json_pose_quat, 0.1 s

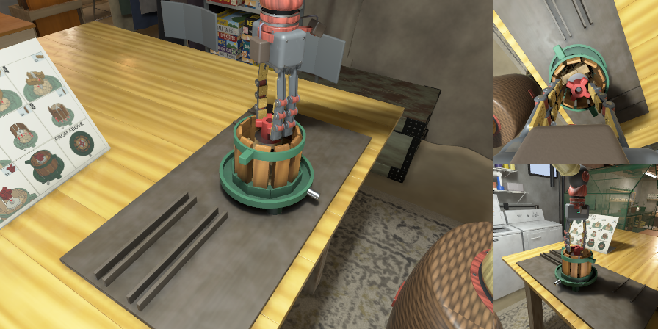R 534 59 194, 0 1 -100, 95 -32 -1, 58. Camera 196 548 558, 49 -60 -63, -76 -64 2
{"arm": {"position": [0.534, 0.059, 0.194], "rotation": [0.006, -0.812, -0.584, -0.002], "gripper": 0.058}}

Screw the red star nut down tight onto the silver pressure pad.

{"arm": {"position": [0.531, 0.055, 0.193], "rotation": [0.002, -0.809, -0.588, -0.003]}}
